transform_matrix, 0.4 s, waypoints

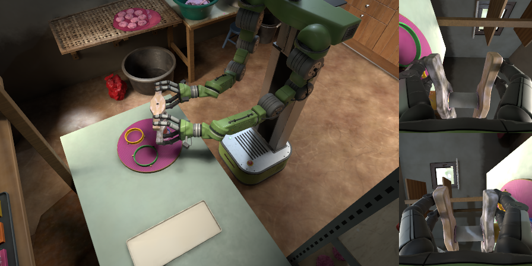R 653 -89 190, 94 -35 0, 1 2 -100, 95, tips 19 -54 148, 18 57 148, -18 60 148, -18 -54 147. L 740 91 187, 86 -51 0, 0 -1 100, 119, tips 18 62 146, 18 -73 144, -18 -69 145, -18 61 146. Base. Camera 921 764 1071, -30 -52 -80, -87 49 0
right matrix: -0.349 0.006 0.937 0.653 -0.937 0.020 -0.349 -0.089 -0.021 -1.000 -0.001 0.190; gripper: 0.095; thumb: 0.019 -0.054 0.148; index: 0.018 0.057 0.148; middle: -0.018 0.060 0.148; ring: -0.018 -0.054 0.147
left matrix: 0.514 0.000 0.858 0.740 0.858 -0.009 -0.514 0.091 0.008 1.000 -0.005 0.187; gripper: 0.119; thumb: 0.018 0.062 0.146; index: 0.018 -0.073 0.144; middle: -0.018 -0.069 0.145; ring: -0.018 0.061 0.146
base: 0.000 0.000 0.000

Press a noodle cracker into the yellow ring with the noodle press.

right matrix: -0.349 0.004 0.937 0.653 -0.937 0.012 -0.349 -0.089 -0.013 -1.000 0.000 0.189; gripper: 0.088; thumb: 0.019 -0.043 0.148; index: 0.018 0.035 0.149; middle: -0.018 0.037 0.149; ring: -0.018 -0.030 0.146
left matrix: 0.513 0.002 0.858 0.739 0.858 -0.008 -0.513 0.091 0.005 1.000 -0.006 0.189; gripper: 0.092; thumb: 0.018 0.042 0.148; index: 0.018 -0.039 0.150; middle: -0.018 -0.039 0.149; ring: -0.018 0.032 0.147
